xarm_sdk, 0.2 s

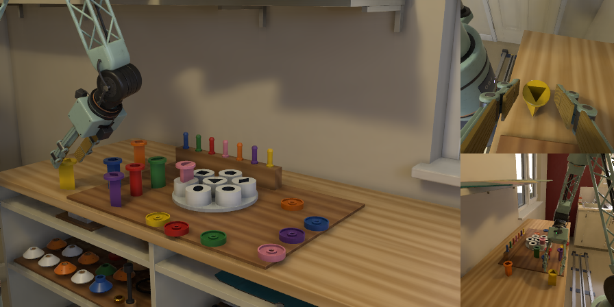R 338 -149 978, -1 71 -70, 100 1 0, 70. Base. Camera -573 -1493 1423, 75 61 -27, 63 -78 0
arm.set_servo_cartesian([338.0, -148.8, 978.3, 179.9, -45.3, 90.8])
arm.set_gripper_position(336)
base.move(0.0, 0.0, 0.0)

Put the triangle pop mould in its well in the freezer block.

arm.set_servo_cartesian([337.9, -148.7, 971.3, 179.8, -44.9, 90.8])
